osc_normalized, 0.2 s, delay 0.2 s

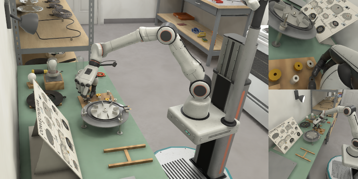R 617 -293 13, 4 5 -100, 79 61 6, 5, tips 24 47 155, 26 82 157, 9 63 91, -15 60 81, -31 59 74. Base. Camera 1146 1112 919, -44 -76 -48, -88 47 8

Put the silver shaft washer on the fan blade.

[-0.001, 0.001, 0.046, 0.000, 0.000, 0.000, 1.00, 0.000, 0.000, 0.000, 0.000, 0.000, 0.000, 0.000, 0.000, 0.000, 0.000, 0.000, 0.000, 0.000, 0.000, 0.000, 0.000, 0.000, 0.000]
